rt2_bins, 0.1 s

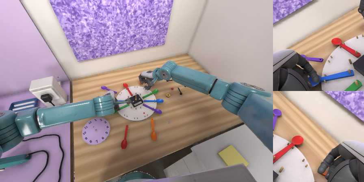R 601 -130 37, -3 16 -99, 91 40 4, 10, tips 17 29 106, 18 64 107, 7 44 73. L 497 41 35, 8 -21 -97, -96 -27 -2, 10, tips 17 -29 107, 18 -64 108, 7 -44 73. Base. Head -9 51. Camera 136 -12 579, 62 -10 -78, -15 -99 0

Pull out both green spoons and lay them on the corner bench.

0 116 128 125 135 132 123 227 128 128 128 128 128 128 128 128 128 128 118 124 128 128 137 229 128 128 128 128 128 128 128 128 128 128 128 128 128 128
